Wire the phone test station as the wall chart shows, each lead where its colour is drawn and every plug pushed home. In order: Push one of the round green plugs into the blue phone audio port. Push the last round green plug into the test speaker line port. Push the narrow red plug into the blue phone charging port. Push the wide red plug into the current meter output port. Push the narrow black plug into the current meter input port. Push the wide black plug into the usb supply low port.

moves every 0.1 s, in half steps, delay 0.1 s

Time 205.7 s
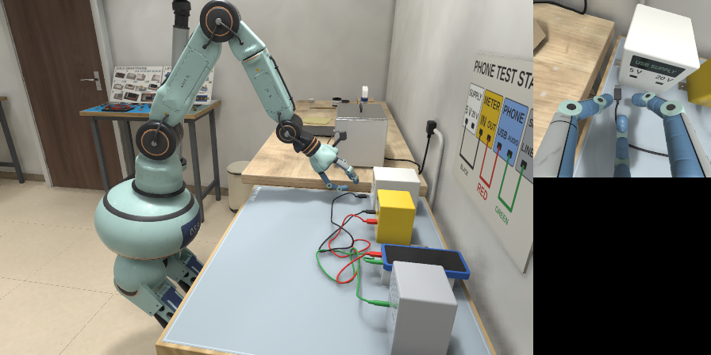C523 R566609501574566492462531413032t500476647i521512647m480512646e474493504

R506506503557552488500
R508506503557552488500
R508506503553548489500
R508506503549546489500
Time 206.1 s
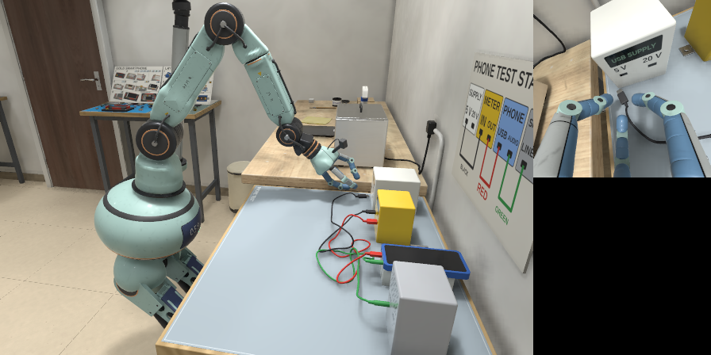C523 R567610502576564490440565453032t500476647i521512647m480512646e477495505

R508506503545542490500
R507506505541536492500
R504506504535532493500
R504504502527526493500
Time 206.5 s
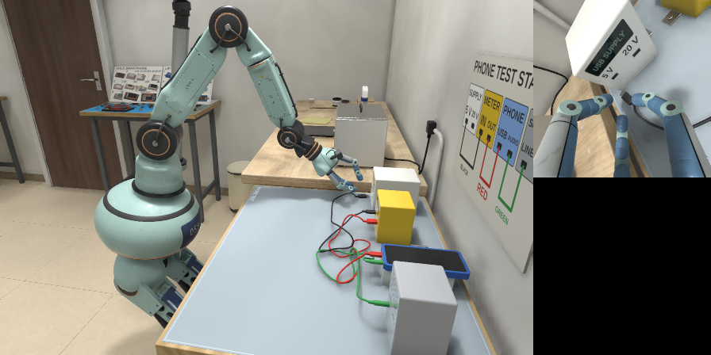C523 R569611502577562487437578497032t500476647i521512647m480512646e479496506

R504502502516516496500
hold
hold
R516508498
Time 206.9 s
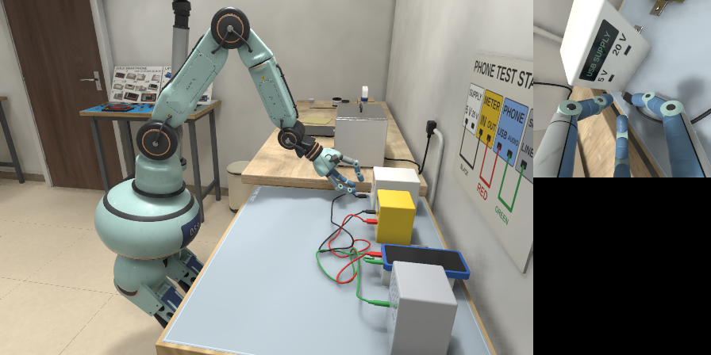C523 R570612503578562486439579511032t500476647i521512647m480512646e480497506

R530516495
R526522495
R516524496
R508522497
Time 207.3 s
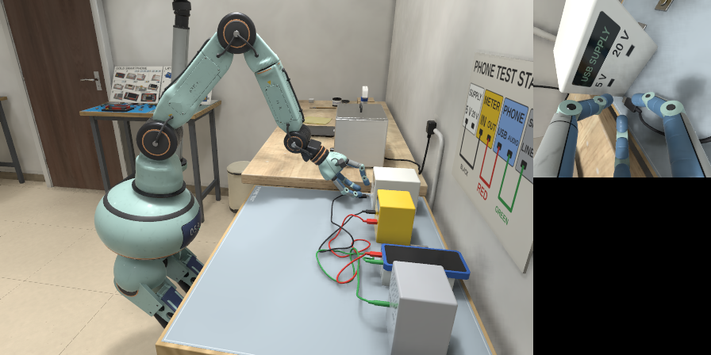C523 R574615502577562486439579511032t500476647i521512647m480512646e484500506

R502516500
R500508500
hold
Ri499500500
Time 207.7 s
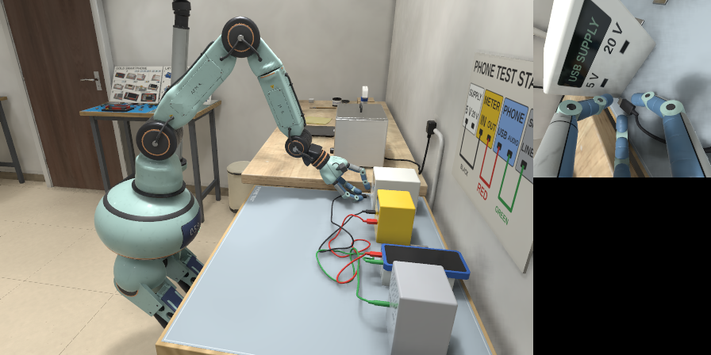C523 R575618502578561486439579511031t500476647i521511647m480511646e487503506

Ri499501500
Rt500505500i495498500m504498500
hold
Rt500505500i495498500m504498500
Rt500505500i495497500m504498500
Rm504498500
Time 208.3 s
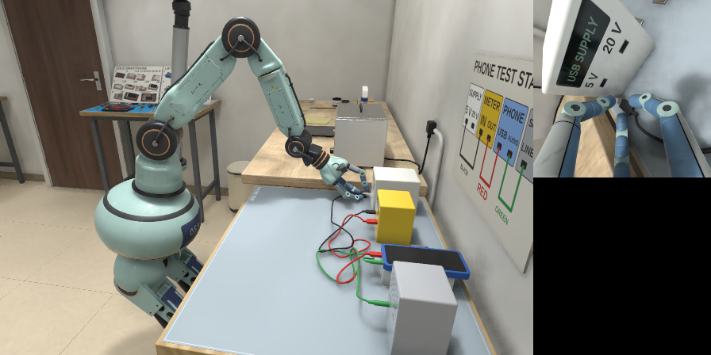C523 R575618502577562486439579511022t500481647i517509647m483509646e487503506

Rt500503498i495497497m504498498
R500502500t500504498i493496496m507497497
Rt500500501i498500500m503499500
R502502500t500499501
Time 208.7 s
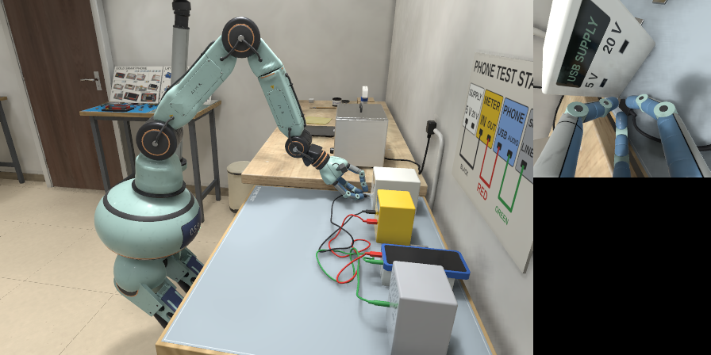C523 R575619502578562486439579511015t500486645i514506646m485508646e487503506

R502502500m504500500
R500504500i497501499
hold
Ri496501499m504500499
